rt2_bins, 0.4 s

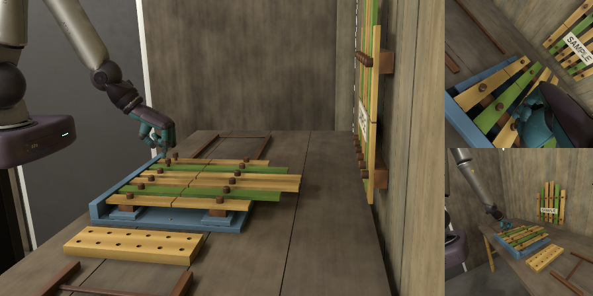R 424 99 86, 0 0 -100, 96 27 0, 0, tips 21 44 81, 17 49 125, 6 44 74, -10 40 66, -22 39 60. Base. Camera 837 -834 362, -25 93 -26, 97 25 -5

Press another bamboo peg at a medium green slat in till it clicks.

0 128 144 117 128 128 137 255 128 128 128 128 127 128 128 128 128 128 128 128 128 128 128 128 128 128
